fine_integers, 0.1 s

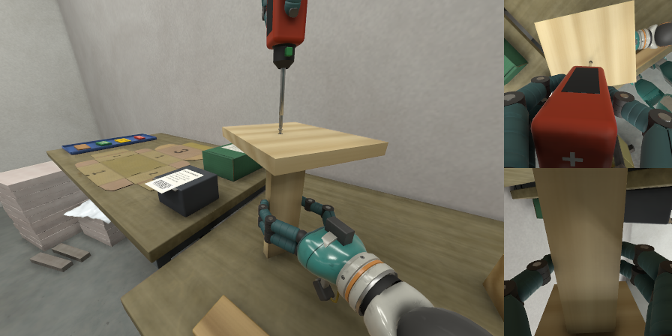R 448 171 876, 51 86 -1, -86 51 0, 63, tips 0 -42 145, 12 38 146, -12 38 146. L 436 185 1168, 7 0 -100, -70 -71 -4, 34, tips 0 23 143, 12 -29 146, -12 -28 146. Base. Head 36 22. Camera 182 54 1068, 75 54 -37, 59 -81 0
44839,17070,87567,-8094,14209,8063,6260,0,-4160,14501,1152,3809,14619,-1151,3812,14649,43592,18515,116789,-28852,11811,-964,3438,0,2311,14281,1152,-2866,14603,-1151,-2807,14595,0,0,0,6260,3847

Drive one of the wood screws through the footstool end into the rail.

44900,17136,87574,-8146,14193,8110,4762,0,884,12407,1152,-527,13119,-1152,-474,13056,43534,18732,115121,-28792,12012,-708,1971,0,-1942,11629,1151,1086,12887,-1151,1167,12899,7,-4,-1,6260,3847
